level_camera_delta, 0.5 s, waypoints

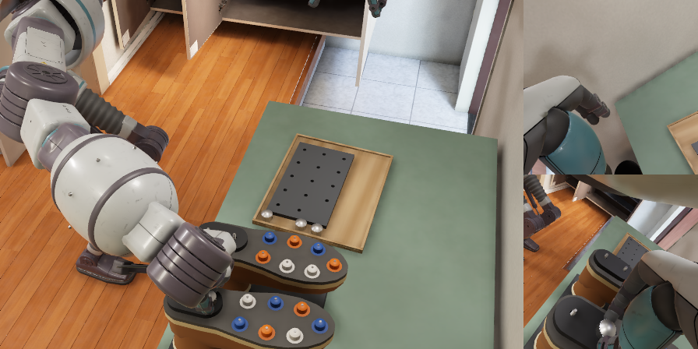R -85 856 623, 0 100 0, 25 0 97, 9, tips 19 34 153, 24 72 155, 9 53 89. L 188 707 1304, 0 100 0, -97 0 26, 119, tips 22 14 152, 30 -130 154, 6 -130 154. Base. Camera 1052, 0 69 73, 100 0 0

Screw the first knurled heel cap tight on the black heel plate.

R499501496499605500491t503514497i502486496m500500494 L499499500500500500500 B500500500
